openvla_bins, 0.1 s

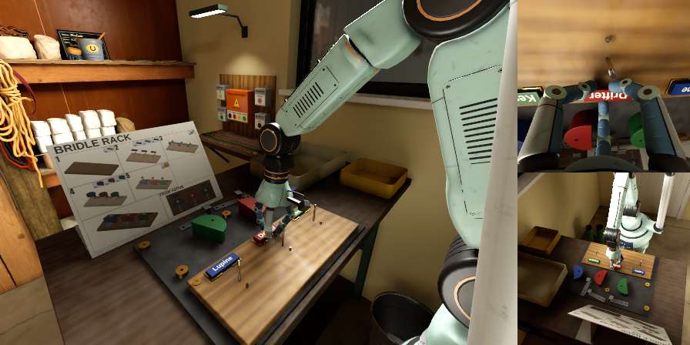R 33 154 635, -5 92 38, -96 5 -26, 26, tips 0 -20 145, 16 8 144, -22 13 147. Base. Camera 446, 0 -91 -41

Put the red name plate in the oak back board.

128 128 128 128 128 128 20 128 128 128 128 128 128 128 128 128 128 128 128
